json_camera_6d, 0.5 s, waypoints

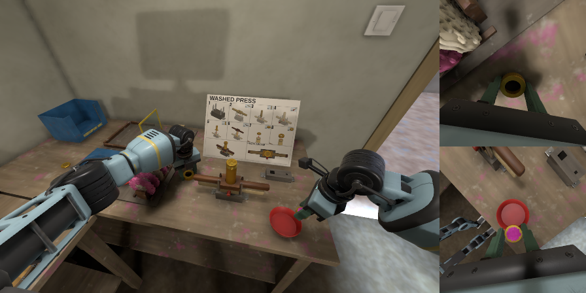R 238 185 487, -20 65 73, 65 -47 59, 35. L -137 124 736, 1 78 63, 86 -33 40, 48. Base. Camera 1369, 0 -78 -63
{"right": {"position": [0.238, 0.185, 0.487], "rotation": [-0.733, -0.596, 0.328, 0.650, -0.473, 0.594], "gripper": 0.035}, "left": {"position": [-0.137, 0.124, 0.736], "rotation": [-0.514, -0.536, 0.669, 0.858, -0.327, 0.397], "gripper": 0.048}, "base": [0.000, 0.000, 0.000]}

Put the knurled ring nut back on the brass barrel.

{"right": {"position": [0.238, 0.185, 0.487], "rotation": [-0.733, -0.596, 0.328, 0.650, -0.473, 0.594], "gripper": 0.022}, "left": {"position": [-0.128, 0.067, 0.684], "rotation": [-0.674, -0.457, 0.580, 0.739, -0.423, 0.524], "gripper": 0.034}, "base": [0.000, 0.000, 0.000]}
